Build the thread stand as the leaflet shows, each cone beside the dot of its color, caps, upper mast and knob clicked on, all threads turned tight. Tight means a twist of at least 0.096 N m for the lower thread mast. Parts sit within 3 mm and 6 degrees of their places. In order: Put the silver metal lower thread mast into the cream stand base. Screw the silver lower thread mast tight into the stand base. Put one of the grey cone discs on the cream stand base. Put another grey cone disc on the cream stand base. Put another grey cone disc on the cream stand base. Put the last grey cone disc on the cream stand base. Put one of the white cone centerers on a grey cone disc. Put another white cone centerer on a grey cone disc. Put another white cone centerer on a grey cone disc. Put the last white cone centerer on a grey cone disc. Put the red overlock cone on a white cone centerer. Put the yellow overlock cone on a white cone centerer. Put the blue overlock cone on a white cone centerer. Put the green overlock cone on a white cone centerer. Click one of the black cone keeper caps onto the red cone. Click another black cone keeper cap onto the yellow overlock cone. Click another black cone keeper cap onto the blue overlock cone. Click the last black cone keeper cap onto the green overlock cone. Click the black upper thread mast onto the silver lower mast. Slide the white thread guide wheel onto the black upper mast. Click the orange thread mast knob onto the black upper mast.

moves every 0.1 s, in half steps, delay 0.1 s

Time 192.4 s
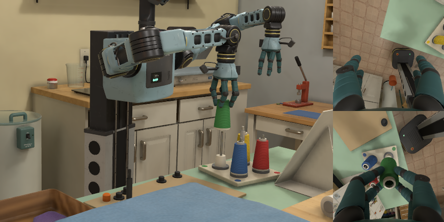C511 R549568664500600500461500592018t519485630i519519630m481518631r481484631e485521623 L603550753500600500451500413112t519566631i519434631m481434631r481566631e564509818

R500526500
R498538499
R497554500
R497572500
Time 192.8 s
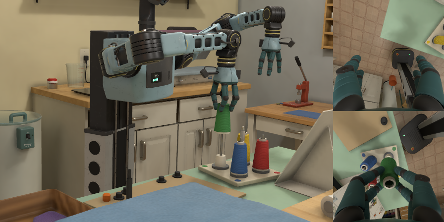C511 R549572664500600500461500592018t519485630i519519630m481518631r481484631e485522623 L603550753500600500451500413112t519566631i519434631m481434631r481566631e564509818

R497586500e502530494
R497592500
R497594500
R497592500
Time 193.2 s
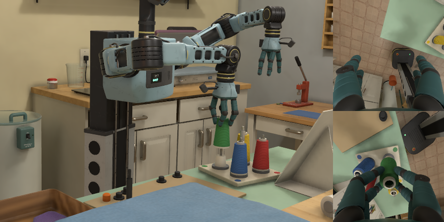C511 R549586664500600500461500592018t519485630i519519630m481518631r481484631e485527622 L603550753500600500451500413112t519566631i519434631m481434631r481566631e564509818

R497582500
R496566499
R497542500
R497522500
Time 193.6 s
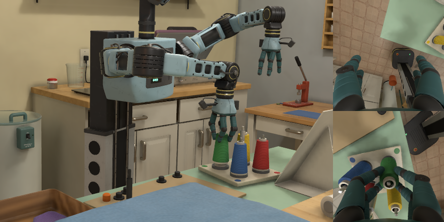C511 R549598664500600500461500592018t519485630i519519630m481518631r481484631e486533621 L603550753500600500451500413112t519566631i519434631m481434631r481566631e564509818

hold
hold
hold
R497500500t500505498i500490497m500489496r500509497
Rt500501500i500501500m500501500r500501500
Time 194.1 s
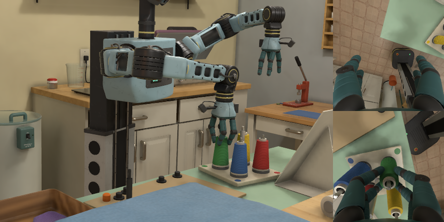C511 R549600664500600500461500592018t519485630i519519630m481518631r481484631e486534621 L603550753500600500451500413112t519566631i519434631m481434631r481566631e564509818

Rt500498500i500502500m500502500r500498500
Rt500496500i500504500m500504500r500496500
Rt500492500i500506500m500506500r500492500
Rt499492500i500507500m500506500r500492500
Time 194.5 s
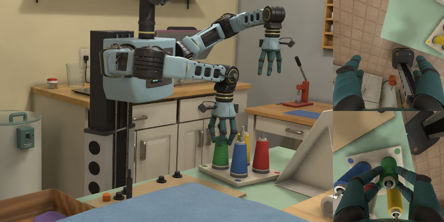C511 R549600664500600500461500592025t519481631i519522631m481521631r481481631e486534621 L603550753500600500451500413112t519566631i519434631m481434631r481566631e564509818

Ri500503500m500504500r500495500
Rt499498500i500500501m500501500
R497486500i500499500
R496466499i500499500
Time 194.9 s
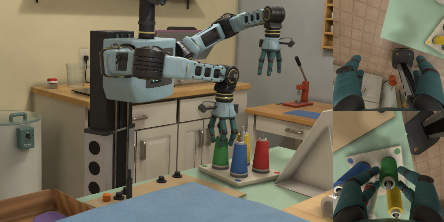C511 R549600664500600500461500592036t518474631i519526631m481526631r481475631e486534621 L603550753500600500451500413112t519566631i519434631m481434631r481566631e564509818

R479442490e480472493
R452424473
R418428454
R385448435
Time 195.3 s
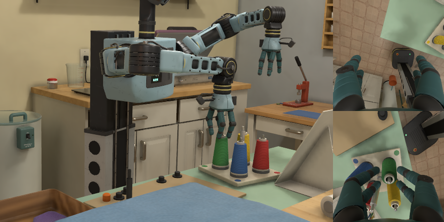C511 R546592662500600500461500592035t518474631i519525631m481526631r481474631e483531620 L603550753500600500451500413112t519566631i519434631m481434631r481566631e564509818

R367476425
R360502421
R376534430
R405570448
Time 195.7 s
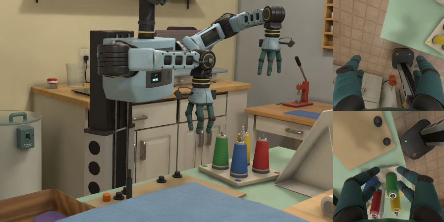C511 R526588651501600500461500592035t518474631i519525631m481526631r481474631e462531614 L602550753500600500451500413112t519566631i519434631m481434631r481566631e564509818

R439596470
R466610484e475528502
R484606494
R493594499
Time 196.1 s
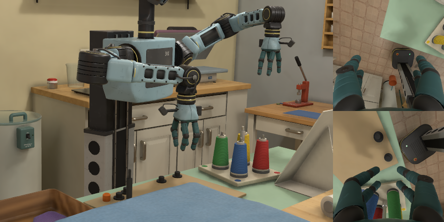C511 R517602646500600500461500592035t518474631i519525631m481526631r481474631e448537614 L603550753500600500451500413112t519566631i519434631m481434631r481566631e565509818

R494570500
hold
hold
R499504502
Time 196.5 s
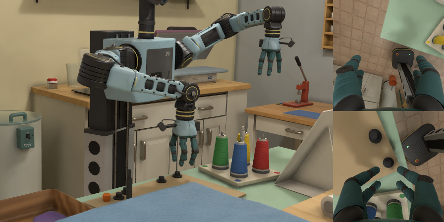C511 R516613645500600500461500592035t518474631i519525631m481526631r481474631e449540614 L603550753500600500451500413112t519566631i519434631m481434631r481566631e565509818

hold
hold
hold
R499516502t500501500i500497499m500496499r500504499
R499534502t500508498i500487496m500486496r500514496
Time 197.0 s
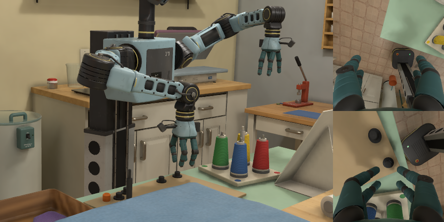C511 R516613645500600500461500592035t518474631i519525631m481525631r481474631e449540614 L603550753500600500451500413112t519566631i519434631m481434631r481566631e565509818

R499548502t500502500i500496499m500495499r500505499
R498550499t500509498i500486496m500486496r500514496
R497538500t500498501i500505502m500505502r500495502
hold
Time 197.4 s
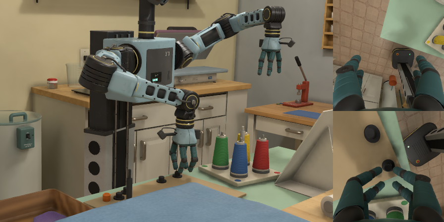C511 R516620645500600500461500592017t518481629i519515628m481514629r481486628e451541614 L603550753500600500451500413112t519566631i519434631m481434631r481566631e565509818

hold
hold
hold
hold
Rt500511500i500489500m500489500r500511500
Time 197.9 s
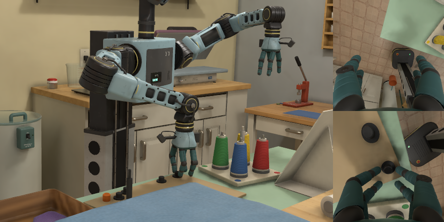C511 R516622645500600500461500592029t518477631i519523631m481522631r481478631e451542614 L603550753500600500451500413112t519566631i519434631m481434631r481566631e564509818

hold
Rt500506500i500494500m500498500r500505500
Rt500501499i500497498m500496498r500503498
hold
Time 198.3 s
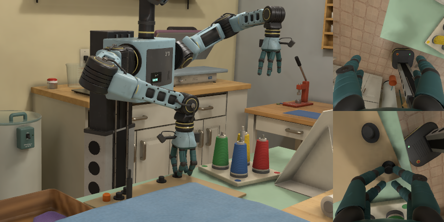C511 R516622645500600500461500592015t518485631i519516632m481515631r481486631e451542614 L603550753500600500451500413112t519566631i519434631m481434631r481566631e565509818

Rt500504499i500494499m500494499r500504499
R499484502i500495499
R500458500
R500420500
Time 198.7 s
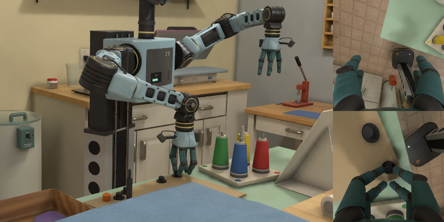C511 R516621645500600500461500592014t518485631i519516631m481509630r481490630e451542614 L603550753500600500451500413112t519566631i519434631m481434631r481566631e565509818

R500386500
R499362502
R500350503e486460501
R519352505e516454500
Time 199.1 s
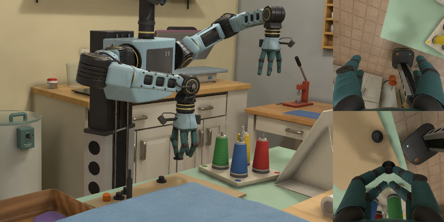C511 R517604645501600500461500592014t518485631i519516631m481509630r481490630e448539614 L603550753500600500451500413112t519566631i519434631m481434631r481566631e565509818

R551360511e555446500
R593386521
R633418528
R663450536
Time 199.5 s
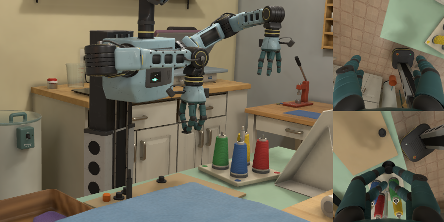C511 R522585646500600500461500592014t518485631i519516631m481509630r481490630e453531614 L602550753500600500451500413112t519566631i519434631m481434631r481566631e565509818

R680474542e676470546
R687490542e676482565
R690496545e672488585
R689500542e665502602
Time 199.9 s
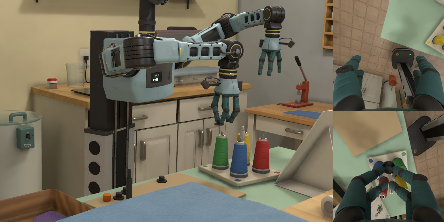C511 R552579652498600500461499592014t518485631i519516631m481509630r481490630e480526619 L603550753500600500451500413112t519566631i519434631m481434631r481566631e565509818

R687504542e655506623
R661516536
R616538527
R565544516
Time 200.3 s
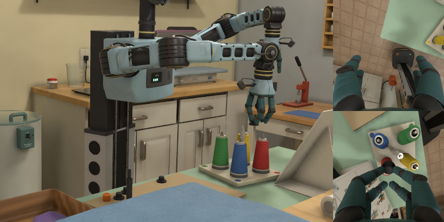C511 R580580658498600501461498592014t518485631i519516631m481509630r481490630e505526636 L603550753500600500451500413112t519566631i519434631m481434631r481566631e564509818

R529536506
hold
hold
hold
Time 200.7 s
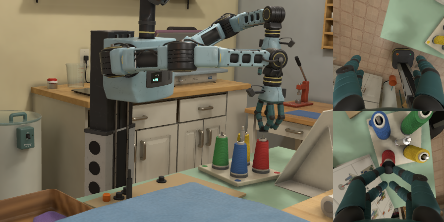C511 R586585660499600500461499592014t518485631i519516631m481509630r481490630e511530644 L603550753500600500451500413112t519566631i519434631m481434631r481566631e564509818

hold
hold
R496498499
hold
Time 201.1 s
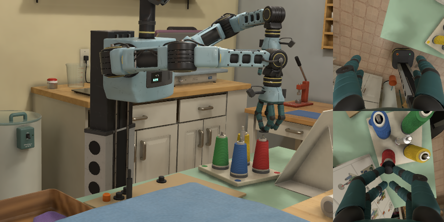C511 R587585660500600500461500592014t518485631i519516631m481509630r481490630e511530644 L603550753500600500451500413112t519566631i519434631m481434631r481566631e564509818

R494504498
R494512498
R494518498
R495520496
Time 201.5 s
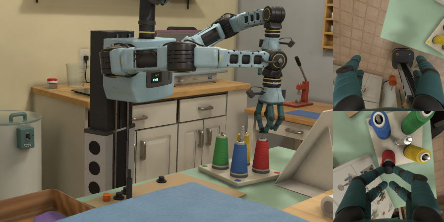C511 R586586660500600500461500592014t518485631i519516631m481509630r481490630e511530643 L603550753500600500451500413112t519566631i519434631m481434631r481566631e564509818

hold
R496508499
hold
hold
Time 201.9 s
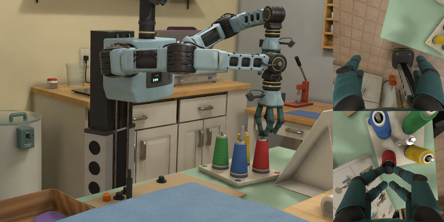C511 R586589659500600500461500592014t518485631i519516631m481509630r481490630e511531643 L603550753500600500451500413112t519566631i519434631m481434631r481566631e564509818

hold
hold
hold
R494500498
hold
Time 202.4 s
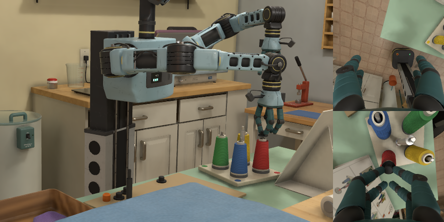C511 R586589659500600500461500592014t518485631i519516631m481509630r481490630e511532643 L603550753500600500451500413112t519566631i519434631m481434631r481566631e564509818

hold
hold
hold
Rt500506497i500489496m500495497r500506497
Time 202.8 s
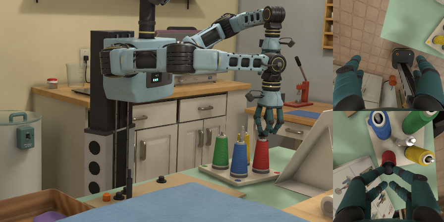C511 R586589659500600500461500592014t518485631i519516631m481509630r481490630e511532643 L603550753500600500451500413112t519566631i519434631m481434631r481566631e564509818

Rt500512495i500481492m500487493r500514493
R496504499t500515493i500475488m500482490r500519490
R496508499i500475488
R496512499
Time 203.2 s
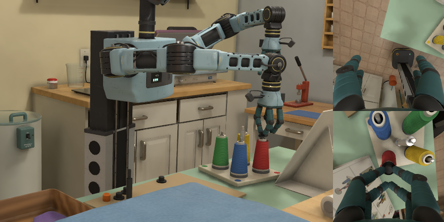C511 R586589659500600500461500592012t518487630i519515631m481506628r481494628e511532643 L603550753500600500451500413112t519566631i519434631m481434631r481566631e564509818

R496514499r500515492
R497518500
R496518499
R496516499
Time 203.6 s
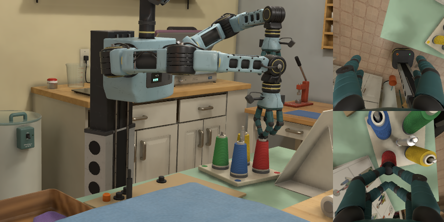C511 R586591659500600500461500592012t518487630i519515631m481505628r481495628e511532643 L603550753500600500451500413112t519566631i519434631m481434631r481566631e564509818

R496510499
R497502497
R497494497
R497492497
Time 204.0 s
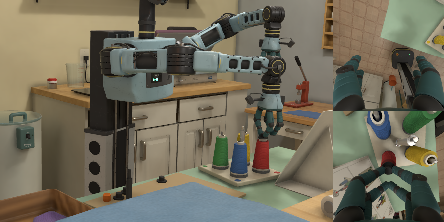C511 R586591659500600500461500592012t518486630i519514631m481505628r481495628e511533643 L603550753500600500451500413112t519566631i519434631m481434631r481566631e564509818

R494492498
hold
hold
hold
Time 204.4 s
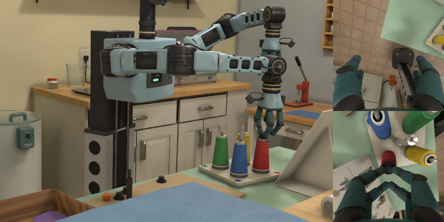C511 R586591659500600500461500592012t518486630i519514631m481505628r481495628e511533642 L603550753500600500451500413112t519566631i519434631m481434631r481566631e564509818

R496498499
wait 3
Rt501512495i500479490m500486493r500513493
Rt500505498i500491496m500494497r500506497
Rt500499500i500501500m500501500r500499500
Rt500497500i500503500m500504500r500496500
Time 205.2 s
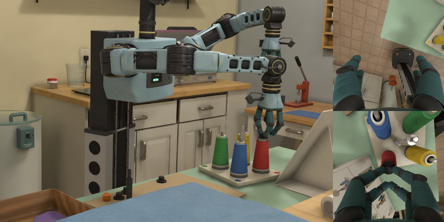C511 R586591659500600500461500592013t518486630i519515631m481506628r481494628e511533642 L603550753500600500451500413112t519566631i519434631m481434631r481566631e564509818

Rt500496500i500504500m500505500r500495500
Rt500492500i500507500m500512501r500488501
Rt500495501i500505500m500512502r500488502
Rr500490502
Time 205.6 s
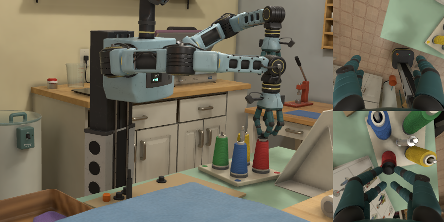C511 R586591659500600500461500592025t518479630i519521631m481514629r481486629e511533642 L603550753500600500451500413112t519566631i519434631m481434631r481566631e564509818

R497498500t500499501m500506502
R494478500r500497501
R490452497r500498501
R462432486m500501500
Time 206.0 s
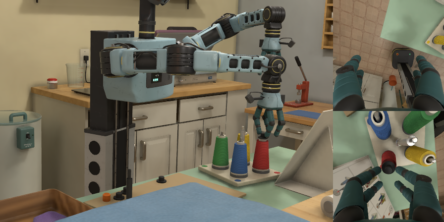C511 R586589659500600500461500592029t518477631i519522631m481522631r481479631e511532643 L603550753500600500451500413112t519566631i519434631m481434631r481566631e564509818

R424428472
R382448460
R351476450e375482394
R333500443e356494397
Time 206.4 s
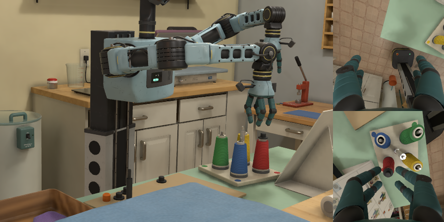C511 R575580655501600500461501592029t518477631i519522631m481522631r481478631e503528635 L603550753499600500451500413112t519566631i519434631m481434631r481566631e564509818

R325516441
R323522443
R322524444
R322524444
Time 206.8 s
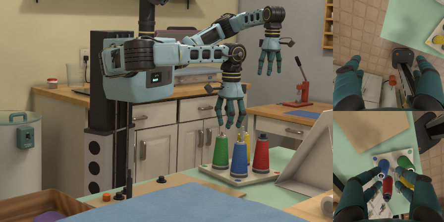C511 R549582646502600500461501592029t518477631i519522631m481522631r481478631e480528619 L603550753500600500451500413112t519566631i519434631m481434631r481566631e564509818

R322524444
R324526445
R328530446
R353554454500498503500
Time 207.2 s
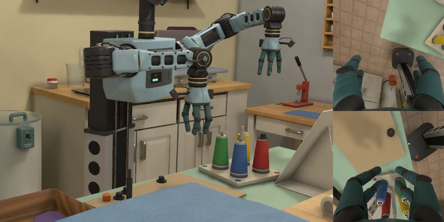C511 R522585637502600500461501592029t518477631i519522631m481522631r481478631e452533614 L603550753500600500451500413112t519566631i519434631m481434631r481566631e564509818

R385582466
R426606479
R457616489
R480608496
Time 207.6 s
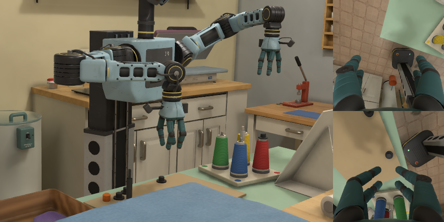C511 R505598632501600500461500592029t518477631i519523631m481522631r481478631e430539618 L602550753500600500451500413112t519566631i519434631m481434631r481566631e565509818

R490594499
R496564502
R496536502
hold
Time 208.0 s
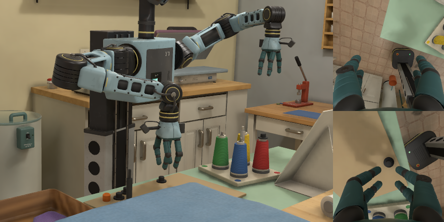C511 R504612631500600500460500592029t518477631i519523631m481522631r481478631e429541618 L603550753500600500451500413112t519566631i519434631m481434631r481566631e565509818

hold
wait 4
R500498503
hold
hold
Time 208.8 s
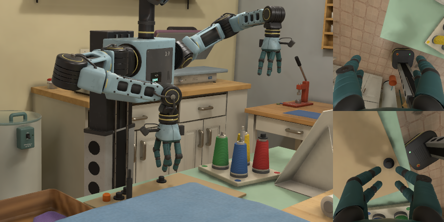C511 R503613631500600500461500592029t518477631i519523631m481522631r481478631e429541618 L603550753500600500451500413112t519566631i519434631m481434631r481566631e565509818

hold
hold
R499518502
R500534503
R500550503
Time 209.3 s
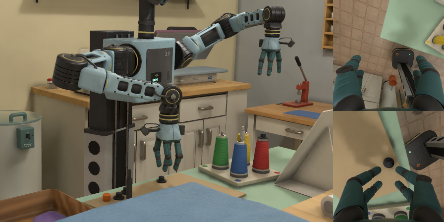C511 R504613631500600500461500592029t518477631i519523631m481522631r481478631e430541618 L603550753500600500451500413112t519566631i519434631m481434631r481566631e565509818

R499550502
R499536502
R497520500
hold
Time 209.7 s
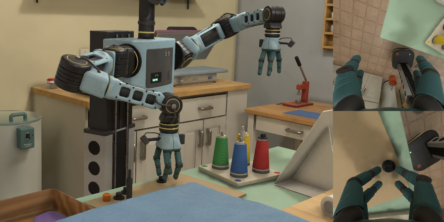C511 R504620631500600500461500592029t518477631i519523631m481522631r481478631e432542617 L603550753500600500451500413112t519566631i519434631m481434631r481566631e565509818

hold
R499500502
hold
Rt500506500i500494500m500494500r500506500
Ri500495500m500495500r500505500
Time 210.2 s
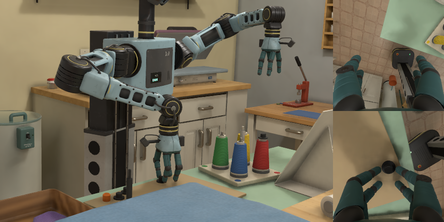C511 R504622631500600500461500592029t518478631i519522631m481522631r481478631e432542617 L603550753500600500451500413112t519566631i519434631m481434631r481566631e565509818

Rt500503499i500495499m500495499r500505499
Rt500505500i500496500m500496500r500504500
Rt500505500i500496500m500495500r500505500
Ri500496500
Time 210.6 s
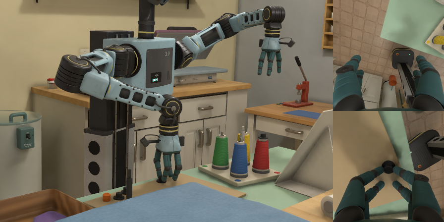C511 R504622632500600500461500592016t518484631i519517631m481516631r481484631e432542617 L603550753500600500451500413112t519566631i519434631m481434631r481566631e565509818

Rt500499500i500501500m500496500r500505500
Rt500503499i500496499m500497499r500503499
hold
Rt500505499i500494499m500498499r500502499
R499496502
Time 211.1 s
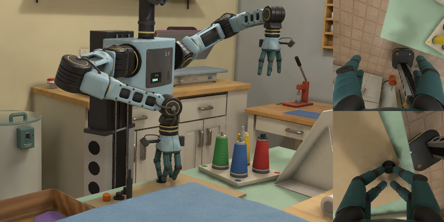C511 R504622632500600500461500592015t518486631i519516631m481511630r481489630e432542617 L603550753500600500451500413112t519566631i519434631m481434631r481566631e565509818

R499476502
R499450502i500495498
R499414502
R500386503
